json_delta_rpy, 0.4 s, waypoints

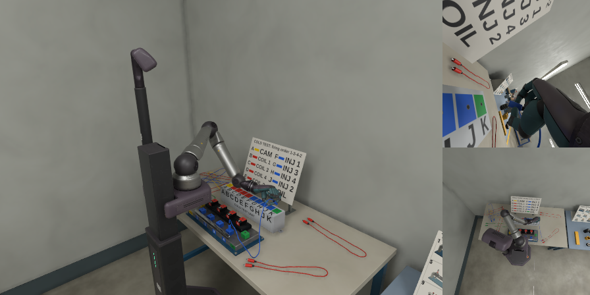R 417 -266 165, -7 -78 -63, 66 -51 55, 2, tips 19 33 106, 18 56 109, 7 45 62, -10 43 56, -22 42 51. Base. Camera -520 -1098 903, 56 77 -32, 80 -60 -4

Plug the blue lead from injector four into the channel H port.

{"arm": {"position": {"x": 6.2, "y": 60.6, "z": 7.1}, "rotation": {"roll": -3.5, "pitch": 22.8, "yaw": 21.0}, "grip": 0.00, "thumb": {"thumb_x": 0.0, "thumb_y": 6.1, "thumb_z": -3.0}, "index": {"index_x": 2.7, "index_y": -11.8, "index_z": -6.8}, "middle": {"middle_x": 0.0, "middle_y": 0.0, "middle_z": -0.1}, "ring": {"ring_x": -0.1, "ring_y": 0.3, "ring_z": -0.3}, "little": {"little_x": 0.4, "little_y": 0.0, "little_z": 0.0}}}
